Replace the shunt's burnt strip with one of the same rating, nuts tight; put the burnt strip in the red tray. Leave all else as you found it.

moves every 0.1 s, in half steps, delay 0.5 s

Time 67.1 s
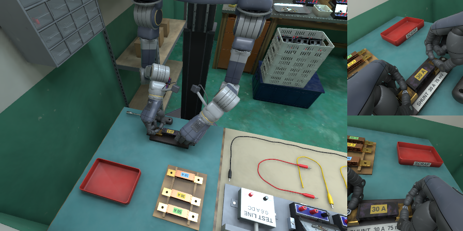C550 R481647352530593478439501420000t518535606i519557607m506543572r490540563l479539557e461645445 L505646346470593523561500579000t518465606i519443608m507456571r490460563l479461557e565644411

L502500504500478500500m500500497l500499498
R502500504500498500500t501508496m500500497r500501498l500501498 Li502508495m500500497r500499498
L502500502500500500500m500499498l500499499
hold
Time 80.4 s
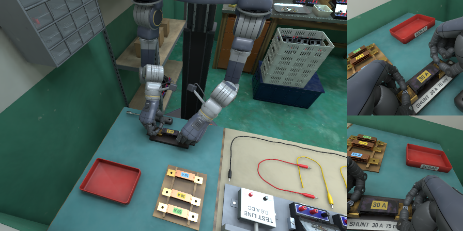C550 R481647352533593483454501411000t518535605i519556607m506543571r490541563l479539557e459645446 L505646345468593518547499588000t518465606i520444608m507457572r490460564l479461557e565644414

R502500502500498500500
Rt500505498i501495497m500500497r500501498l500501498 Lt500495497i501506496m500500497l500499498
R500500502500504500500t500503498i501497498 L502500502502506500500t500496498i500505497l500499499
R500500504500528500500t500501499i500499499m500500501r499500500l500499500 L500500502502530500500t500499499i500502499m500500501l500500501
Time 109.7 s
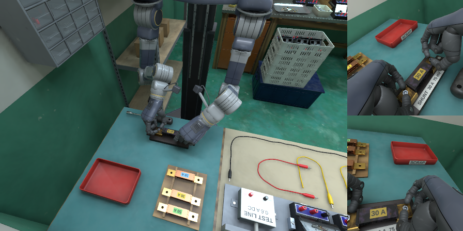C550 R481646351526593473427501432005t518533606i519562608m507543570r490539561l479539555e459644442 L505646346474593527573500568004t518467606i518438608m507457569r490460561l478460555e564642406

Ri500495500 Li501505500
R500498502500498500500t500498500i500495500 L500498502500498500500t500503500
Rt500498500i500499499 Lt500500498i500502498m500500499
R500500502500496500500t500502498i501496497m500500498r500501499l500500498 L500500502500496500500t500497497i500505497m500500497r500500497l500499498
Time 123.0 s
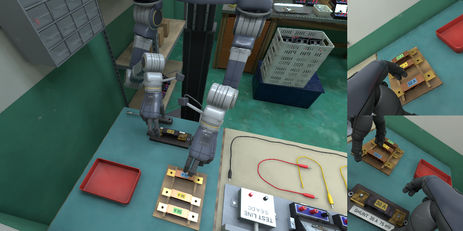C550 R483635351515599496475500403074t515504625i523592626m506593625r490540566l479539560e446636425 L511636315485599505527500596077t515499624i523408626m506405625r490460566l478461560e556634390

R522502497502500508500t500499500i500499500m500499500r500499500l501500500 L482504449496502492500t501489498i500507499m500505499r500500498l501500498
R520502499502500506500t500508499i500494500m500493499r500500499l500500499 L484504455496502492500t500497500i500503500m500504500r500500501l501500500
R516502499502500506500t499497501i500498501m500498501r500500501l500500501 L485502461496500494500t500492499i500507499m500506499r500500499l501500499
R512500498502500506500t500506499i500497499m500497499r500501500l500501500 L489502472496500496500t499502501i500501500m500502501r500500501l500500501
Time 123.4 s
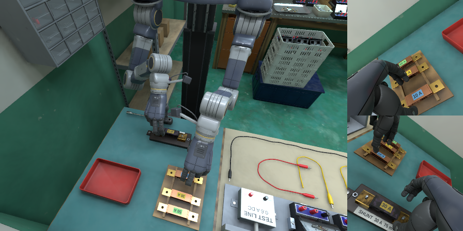C550 R487635350510600498475500403047t515517624i523580625m506578625r490540566l479539560e446634421 L508637305491600503527499596048t515484624i523421626m506420625r490460566l478461560e553629383

R510500500t500496501i501500500m500501501r500500501l500500501 L493500482t500494499i500504499m500503499r500500499
R506500500500500502500m500501500 L496500492498500498500t500503500i500498500m500500501r500500501
Ri500501501 Lt500503500
hold
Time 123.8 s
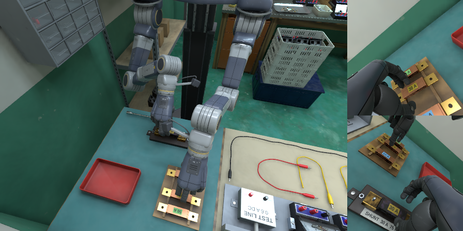C550 R491636349503600500475500403038t515522624i523575625m506574625r490540565l479539559e448632415 L505638293498600502528499596031t516475624i523429625m506428625r490460565l479461558e550622376

hold
R502500502 L502500502
R502510502 L500512504
R500520502 L500526506
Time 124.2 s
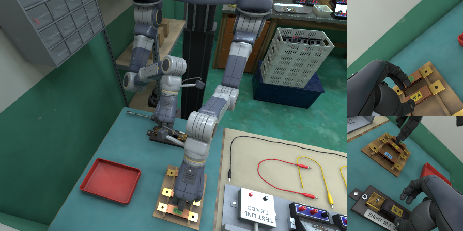C550 R493637349500600500474500403036t515522624i524573625m506573625r490540566l478539560e449631413 L503639288500600500528500596025t515472624i523432625m506431625r490460565l479461559e549619374

R500522502 L500532506500502500500
R500522502e495506514 L500530504
R500518502 L500524502
R500514502 L500518502
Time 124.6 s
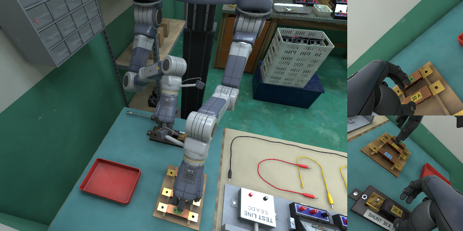C550 R493637349500600500474500403038t515520625i524573626m506573625r490540566l478539560e449631413 L503639288500600500528500596032t515477624i523429625m506430626r490460566l479461559e549619374

hold
Lm500498500
L502504502502500500500m500497500
hold
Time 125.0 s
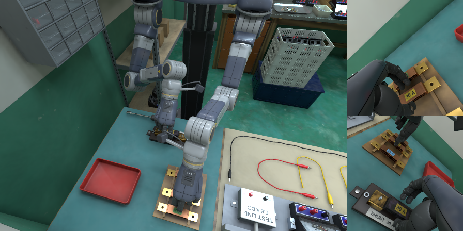C550 R493641349500600500475500403038t515520625i524573626m506573625r490540566l478539560e449633416 L503646289500600500529500596032t515477624i523429625m506430626r490460566l479461559e549621376

Rt500506499i500494499m500496500 Lt500497501i500503501m500502501
Rm500495500 Lt500496500i500504500m500503501
Rt500506500i500494500 L502502502t500495500i500505500m500503501
Ri500496500m500495500 L502502504t500495500i500506500m500505500
Rt500503500i500496500m500495500 Lt500496500m500505500
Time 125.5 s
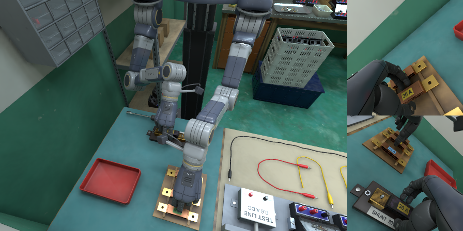C550 R493643349500600500475500403038t515520625i524573626m506573625r490540566l478539560e449633418 L503647289500600499529501596031t515477624i523429625m506432625r490460566l479461559e550622376

Rt500504500i500495500m500495500 Lt500499500i500505500m500503500
Rt500505500i500501500m500495500 Lt500493498i500503499m500502499r500500499
Rt499500500i500499500m500499500 Lt501485495i499505497m500505497r500500497l500500497
Rt500507498i499496499m500497499r500500499l501500499 Lt502478493i499508497m500508496l501500497
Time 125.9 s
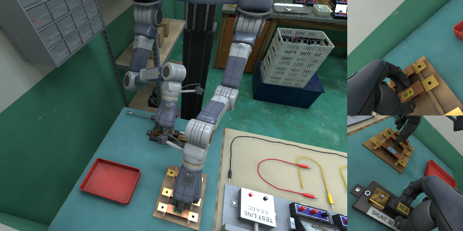C550 R493643349500600500475500403028t515526624i524568625m506569625r490540566l478539560e449633417 L503647288500600499529501596025t515473624i523433625m506433625r490460566l479461559e550622376

Rt501515495i499492498m500493496r500500497l501500497 Lt502480493r500500497
Rt502520493i499490497m500490495 Lt502481494i499510497m499509496r500500497l501499498
R502496502t502518494r500500497l501500497 L500496502l501499498
R502492502t502518494i499489497m499490496r500500497l501500497 L500494502r500500497l500500498
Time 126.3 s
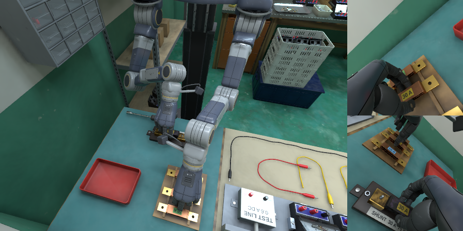C550 R493643349500600500474500403022t515528625i524565626m506565626r490540566l478539560e449633417 L503648289500600500529500596020t515472625i524437626m506437626r490460566l479461559e550622376

R502490502 L500488502m500509497r500500497l500500498
R500486502i498490497r500500497l500500498 L502484502
R500480504r500500497l500500498 L502480502r500499497l500499498
R502476504 L502474502
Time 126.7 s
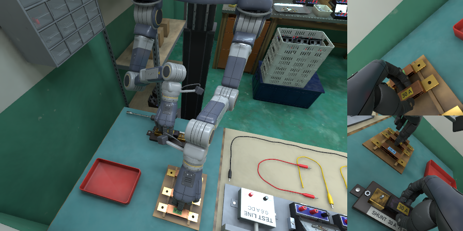C550 R493643349500600500475500403019t515530624i524564625m507564625r490540564l479539557e449633417 L503648289500600500529500596018t515469624i524436625m507436625r490460562l479461556e550622376

R502468502 L500466502
R500464500m500491497r499501498l500501499 L500464502r500499499l500499499
R500476502 L500476502
hold
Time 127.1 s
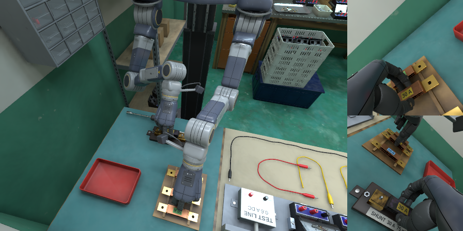C550 R493641349500600500475500403018t515531624i524564625m506564625r491540561l479539554e449633416 L503646289500600500529500596018t515470624i524437625m506437625r490460559l479460554e550622376

Rr500501499l500501499 Lr499499499l500500499
hold
R496498502 L504496504
R474496503r500502499l500501499 L517488519498498500500
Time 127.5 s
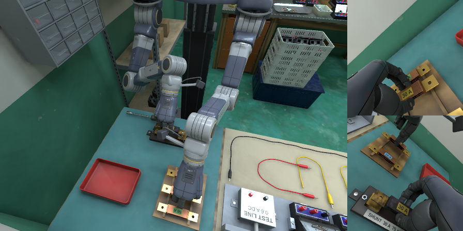C550 R493635349500600500475500403018t515531624i524564625m506563625r491540558l479539553e449630412 L503640289500600500529500596018t515470624i524437625m507437625r490459557l478459552e549620374

R448494506 L533478537496498500500
R426490509e465506533 L544472556496498500500
R410488509e461506537 L547472570496496500500
R402488504e465506539 L537480581
R404490494e469502531 L523490591500498500500
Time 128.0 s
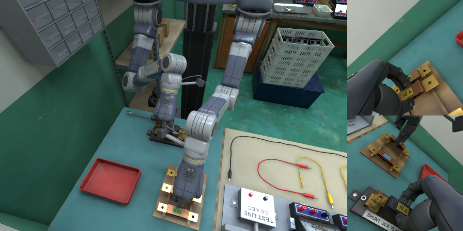C550 R493634349500600500475500403018t515531624i524564625m507563625r490541557l478541551e449630412 L503639289500600500529500596018t515470624i524437625m507437625r490458556l478458551e549620374

R415494469e470490509 L514494595
R426496443 L510498594
R433496429 L506500594
R439498424 L500500594502498500500
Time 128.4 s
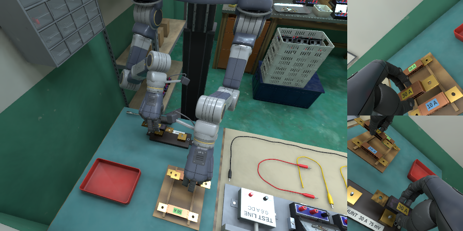C550 R477633350500600500475500403018t515531624i524564625m507563625r490543556l478542551e442631418 L512634300500600497527503596018t515470624i524437625m507437625r490458556l478458551e553627381

R445498420 L475500583
R453500420 L449502570
R467504421 L438502558
R479508421e498460458 L438502548
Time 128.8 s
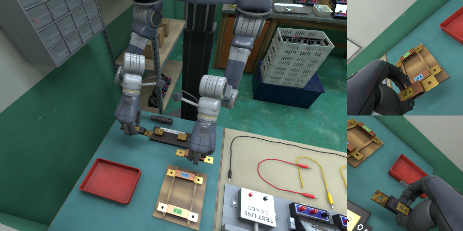C550 R458632343500600501475501403018t515531624i524564625m507563625r490543556l478542551e436630421 L515632320500600496526504597018t515470624i524437625m507437625r490458556l478458551e557635392

R489510430 L446504540
R492510440 L455506534
R496518454 L465510527
R499526468 L473516521
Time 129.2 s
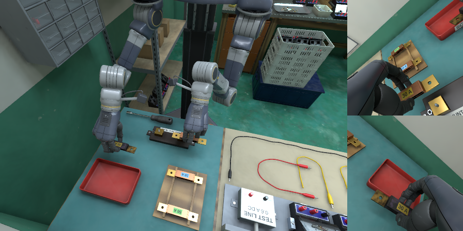C550 R445632325500600501475501403018t515531624i524564625m507563625r490543556l478542551e432622413 L509633338499600496525504597018t515470624i524437625m507437625r490458556l478458551e556639400

R503530484 L488522512
R504526496 L498520506
R504516502 L502510502
Lt503482494m499510496r500499500
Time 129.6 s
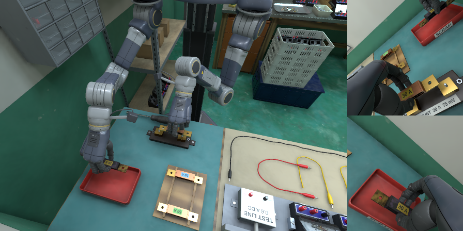C550 R441634309500600501475501403018t515531624i524564625m507563625r490543556l478542551e433614404 L497634346500600497525503597018t515470624i524437625m507437625r490458556l478458551e552638400

hold
hold
hold
hold
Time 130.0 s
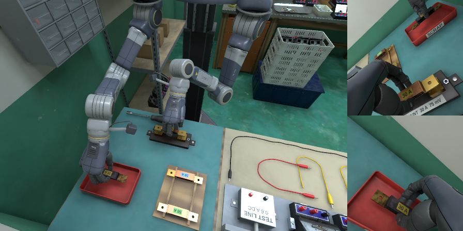C550 R441641304500600501475501403018t515531624i524564625m507563625r490543556l478542551e435614403 L493638349500600497525503597018t515470624i524437625m507437625r490458556l478458551e553639403

R504496500 L504498502
hold
hold
L502498500
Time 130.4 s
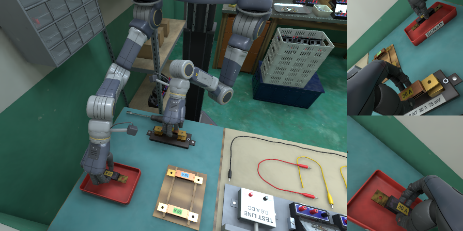C550 R441641304500600500475500403018t515531624i524564625m507563625r490543556l478542551e435615403 L493639349500600497525503597018t516470624i524437625m506437625r490457556l478458551e553639403

hold
hold
R506504506 L502498502498504500500
R510512510 L502500502498510500500
R508520508 L502502502
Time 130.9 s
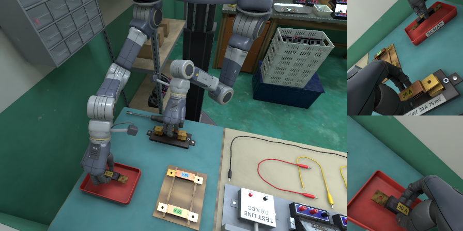C550 R441641304500600500475500403018t515531624i524564625m507563625r490543556l478542551e435615403 L493639349500600497525503597018t516470624i524437625m506437625r490457556l478458551e553639403

R504522504 L502502502
R502520502 L502502500
R502516502 Lt501481494i498510497m500509496
R502514502
R500510502 L504500502
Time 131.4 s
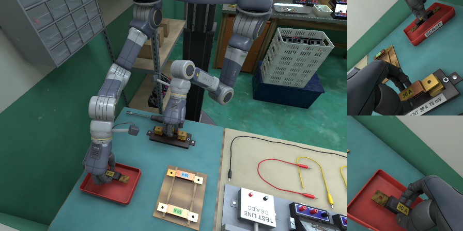C550 R442643305500600500475500403018t515531624i524564625m507563625r490543556l478542551e435616404 L493639349500600496528504596018t516470624i524437625m506437625r490457556l478458551e554640403

R502506502 L504500504
R502504502 L502500504
R502502502 L500500504
R502502502 L498502502
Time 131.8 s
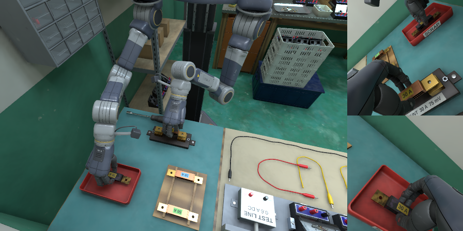C550 R442648305500600500475500403018t515531624i524564625m507563625r490543556l478542551e436618405 L493640349500600496529504596018t516470624i524437625m506437625r490457556l478458551e554640404

hold
R502500502 L502502502
hold
hold
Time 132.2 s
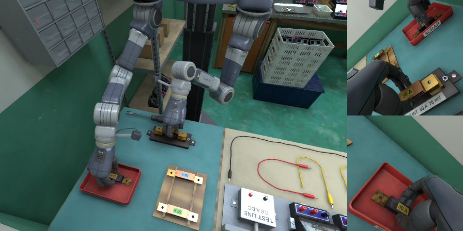C550 R442650305500600500475500403018t515531624i524564625m507563625r490543556l478542551e436619406 L494640349500600496529504596018t516470624i524437625m507437625r490457556l478458551e555640404

hold
L502496500
L502490500
L502488502
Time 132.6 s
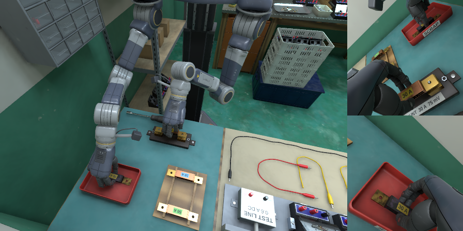C550 R442650305500600500475500403018t515530624i524564625m507563625r490543556l478542551e436619406 L493641349500600496529504596018t516470624i524437625m507437625r490457556l478458551e555640404

L502488502t500481494
L502490500
L502492500
hold
hold
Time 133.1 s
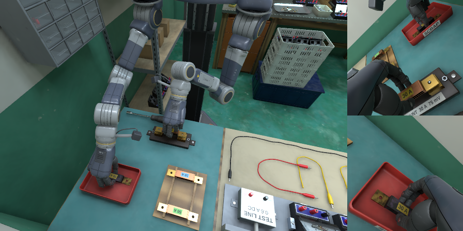C550 R442650305500600500475500403018t515530624i524563625m507563625r490543556l478542551e436619406 L493640349500600496529504596018t516470624i524437625m507437625r490457556l478458551e554640404

hold
L500500502500496502500
L500502502500492502500
L500502502
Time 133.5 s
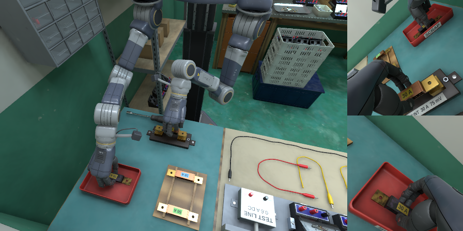C550 R442650305500600500475500403018t515530624i524563625m507563625r490543556l478542551e436619406 L493638349500600496529504596018t515470624i524437625m507437625r490457556l478458551e554639403

L500502502
L500502502500500502500
L502504500
L502502500
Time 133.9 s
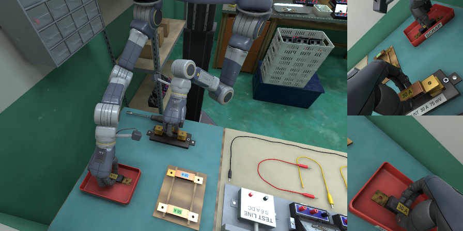C550 R442650305500600500475500403018t515530624i524563625m507563625r490543556l478542551e436619406 L493638349499600496527504596018t515470624i524437625m507437625r490457556l478458551e554639403

L502502500
hold
L504500502
L502500504
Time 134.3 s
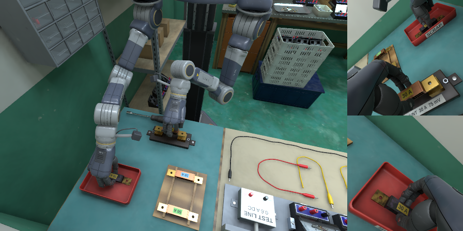C550 R442650305500600500475500403018t515530624i524563625m507563625r490543556l478542551e436619406 L493639349498600496525504597018t515470624i524437625m507437625r490457556l478458551e554640404

hold
L500500504t503481494i499509497
L498500502
L500502502
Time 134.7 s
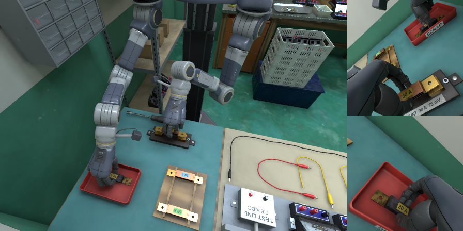C550 R442650305500600500475500403018t515530624i524563625m507563625r490543556l478542551e436619406 L493640349498600496525504597018t515470624i524437625m507437625r490457556l478458551e554640404

L502504500
hold
hold
hold
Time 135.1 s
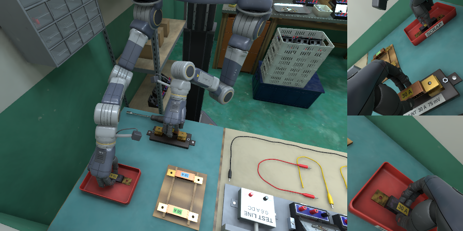C550 R442650305500600500475500403018t515530624i523563625m507563625r490543556l478542551e436619406 L493640349498600496525504597018t515470624i524437625m507437625r490457556l478458551e554640404

R500502502t501509498i500495499m499495498 L502502502
Rt501500500i500499500m500499500 L502504502
Rt500499500i500502500m500502500 L502506502
Rt500498500i500503500m500503500 L502506502
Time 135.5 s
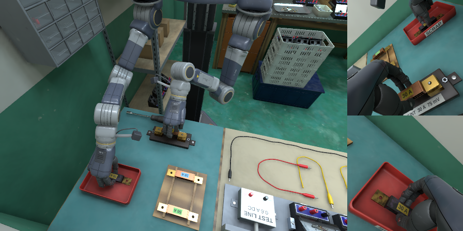C550 R442650305500600500475500403018t515530624i523563625m507563625r490543556l478542551e436619406 L493641349498600496525504597018t516470624i524437625m507437625r490457556l478458551e554640404

Rt500497500i500504500m500504500 L502504502
R502498500t500493500i500508500m500508500r500499502l500499501
R502496500t500492500i500508500m500508500r500497503l501497503 L500500502
Rr500498506l500499504
Ri500502500r500499504l500499503
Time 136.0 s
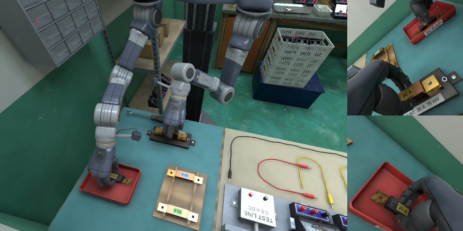C550 R442651305500600500475500403021t516528624i524564625m506564625r490543556l478542551e436619406 L493642349498600496525504597018t516470624i524437625m507437625r490457556l478458551e555640405

Rl501499506
R502494502r500500502 Lt502485496i499507498m499506498
R502472502 Lt501495499i499502499m500502499
R502446504r500500502 Lt500501500i500499500m500499500
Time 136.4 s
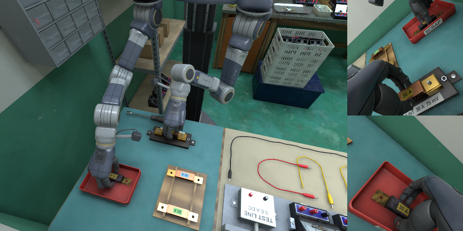C550 R442651305500600500475500403035t516522624i524572625m506572625r490542558l478541552e437619406 L493643349498600496525504597018t516470624i524437625m507437625r490457556l478458551e555641406

R508426512498500498500r500500502e484478489 Lt500502500i500498500m500498500
R515424527498500494500r500500502 L502496502t500503500i500497500m500497500
R528444551498500490500t499500500r500500502 L502478502502500498500t500504500i500496500m500496500
R541468570497500486500 L506460500504500498500t500508500i500492500m500492500r500502503l501501504
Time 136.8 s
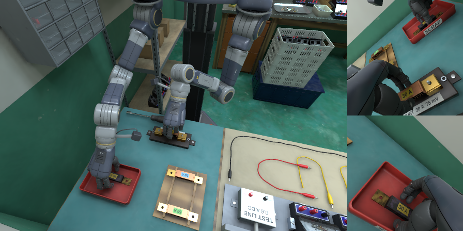C550 R442650305500600500475500403040t516519624i524574625m506574625r490540562l479539558e437619406 L493643349498600496525504597018t516470624i524437625m507437625r490457556l478458551e555641405

R539482570497500484500 L524456493506500504500i500493500m500493500r500503504l500501503
R534488555497500486500 L547460486508500512500r500502506l501502506
R521494531 L565476482509500518500m500498500l500501503
L573492481507500520500i500499500l500500503
